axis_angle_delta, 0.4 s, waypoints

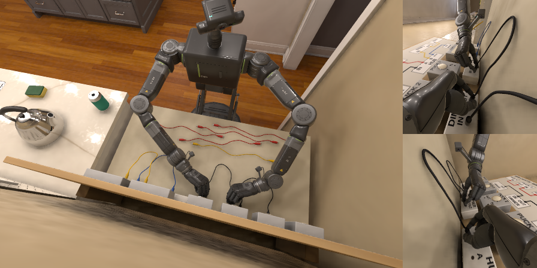R 679 88 42, 71 29 -64, 1 91 42, 3, tips 15 34 125, 16 60 126, 6 44 74, -10 41 66, -21 39 60. L 678 224 43, 71 -31 -64, 1 90 -43, 3, tips 15 -33 124, 16 -60 126, 7 -44 74, -10 -40 66, -21 -39 60. Base. Camera 783 148 1013, -39 -13 -91, -24 97 -4

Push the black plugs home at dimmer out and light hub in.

right position: 0.0 0.0 0.0; gripper: 0.0; thumb: 0.3 3.2 -1.5; index: 0.5 -3.1 -1.5; middle: 0.0 0.0 -0.3; ring: 0.0 0.0 -0.3; little: 0.0 0.0 -0.3
left position: 0.0 0.0 0.0; gripper: 0.0; thumb: 0.4 -3.1 -1.5; index: 0.6 3.2 -1.6; middle: 0.0 0.0 -0.3; ring: 0.0 0.0 -0.3; little: 0.0 0.0 -0.3
base: 0.0 0.0 0.0
